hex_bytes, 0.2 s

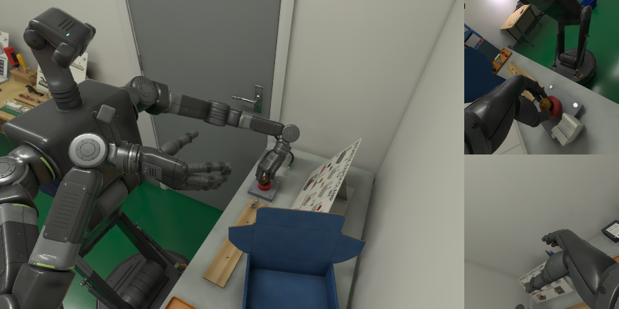R -48 397 468, 77 13 63, 61 14 -78, 96, tips 15 -12 123, 21 106 124, 4 106 125, -13 107 122, -28 104 102. L 137 893 874, 0 100 0, 77 0 64, 25, tips 15 -26 124, 24 -66 126, 7 -65 125, -10 -43 56, -22 -42 51. Base. Camera 962, 0 66 75, 100 0 0

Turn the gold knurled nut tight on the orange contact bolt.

8017F780280080080000080080080080080080080080080080080080080080080080B8048098028082BFAFA7FF8127FF8057F27FF8007E27FF800800800800800800800800800
